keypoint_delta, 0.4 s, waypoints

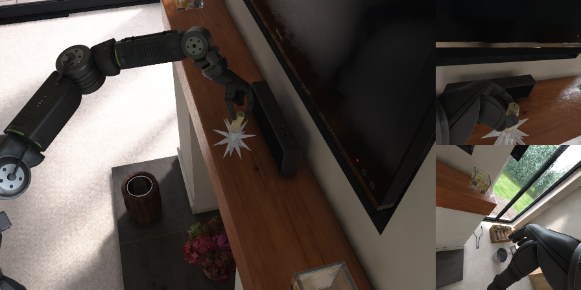R -268 650 221, 0 100 0, 86 0 -51, 81, tips 13 -10 103, 18 89 104, 3 90 105, -11 90 102, -24 88 86. L 55 701 732, 5 73 -68, -93 -22 -30, 15, tips 12 -25 105, 20 -52 105, 5 -52 105, -9 -36 47, -18 -35 43. Camera 1873, 0 74 67, 100 0 0

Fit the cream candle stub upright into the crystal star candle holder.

R500500500500500500500500500 L500505500514504504487497496t501489497i499505498m500507497r500500500l500500500
